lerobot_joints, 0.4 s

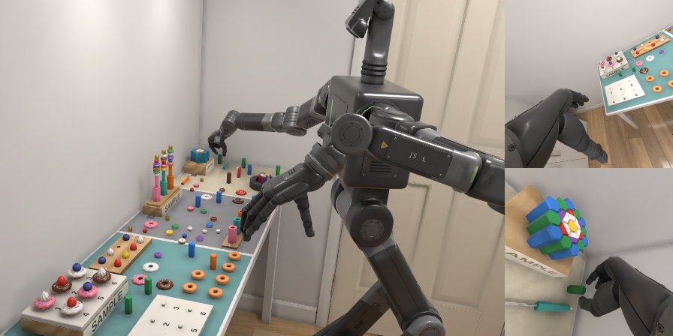R joints 19 59 -4 46 27 -45 6, 361 -808 854, -26 -37 -89, 82 -57 0, 15, tips 15 25 125, 15 68 126, 6 44 74, -10 41 66, -22 39 59. L joints 95 116 -79 133 87 -67 19, 276 438 1113, 0 0 -100, -100 0 0, 96, tips 15 12 123, 21 -106 124, 4 -106 125, -13 -107 122, -28 -104 102. Torso joints 366. Base. Camera 409 1195 1503, -9 -94 -33, -99 7 7
{"right_j1.pos": 18.9, "right_j2.pos": 58.9, "right_j3.pos": -4.5, "right_j4.pos": 46.2, "right_j5.pos": 26.8, "right_j6.pos": -45.3, "right_j7.pos": 5.8, "right_grip.pos": 16, "right_thumb_x.pos": 15.1, "right_thumb_y.pos": 25.5, "right_thumb_z.pos": 124.6, "right_index_x.pos": 15.0, "right_index_y.pos": 67.6, "right_index_z.pos": 125.5, "right_middle_x.pos": 6.3, "right_middle_y.pos": 43.8, "right_middle_z.pos": 74.3, "right_ring_x.pos": -10.0, "right_ring_y.pos": 40.8, "right_ring_z.pos": 65.6, "right_little_x.pos": -21.8, "right_little_y.pos": 39.5, "right_little_z.pos": 59.4, "left_j1.pos": 94.6, "left_j2.pos": 115.9, "left_j3.pos": -79.2, "left_j4.pos": 133.2, "left_j5.pos": 87.1, "left_j6.pos": -66.9, "left_j7.pos": 19.3, "left_grip.pos": 100, "left_thumb_x.pos": 15.0, "left_thumb_y.pos": 12.0, "left_thumb_z.pos": 123.1, "left_index_x.pos": 21.1, "left_index_y.pos": -105.7, "left_index_z.pos": 124.2, "left_middle_x.pos": 4.0, "left_middle_y.pos": -106.2, "left_middle_z.pos": 125.3, "left_ring_x.pos": -12.6, "left_ring_y.pos": -106.9, "left_ring_z.pos": 121.5, "left_little_x.pos": -28.1, "left_little_y.pos": -104.4, "left_little_z.pos": 102.2, "t1.pos": 366.4, "forward.pos": 0.0, "left.pos": 0.0, "turn_left.pos": 0.0}

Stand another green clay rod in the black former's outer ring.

{"right_j1.pos": 19.7, "right_j2.pos": 57.7, "right_j3.pos": -5.1, "right_j4.pos": 44.0, "right_j5.pos": 25.9, "right_j6.pos": -43.4, "right_j7.pos": 5.7, "right_grip.pos": 16, "right_thumb_x.pos": 15.2, "right_thumb_y.pos": 25.2, "right_thumb_z.pos": 124.7, "right_index_x.pos": 14.7, "right_index_y.pos": 67.9, "right_index_z.pos": 125.5, "right_middle_x.pos": 6.1, "right_middle_y.pos": 43.1, "right_middle_z.pos": 73.7, "right_ring_x.pos": -10.0, "right_ring_y.pos": 40.7, "right_ring_z.pos": 64.8, "right_little_x.pos": -21.3, "right_little_y.pos": 39.5, "right_little_z.pos": 58.7, "left_j1.pos": 94.6, "left_j2.pos": 115.9, "left_j3.pos": -79.2, "left_j4.pos": 133.2, "left_j5.pos": 87.1, "left_j6.pos": -66.9, "left_j7.pos": 19.3, "left_grip.pos": 100, "left_thumb_x.pos": 15.0, "left_thumb_y.pos": 11.9, "left_thumb_z.pos": 123.1, "left_index_x.pos": 21.1, "left_index_y.pos": -105.6, "left_index_z.pos": 124.2, "left_middle_x.pos": 4.0, "left_middle_y.pos": -106.2, "left_middle_z.pos": 125.3, "left_ring_x.pos": -12.6, "left_ring_y.pos": -106.9, "left_ring_z.pos": 121.5, "left_little_x.pos": -28.2, "left_little_y.pos": -104.3, "left_little_z.pos": 102.2, "t1.pos": 366.4, "forward.pos": -0.1, "left.pos": -0.1, "turn_left.pos": 0.0}
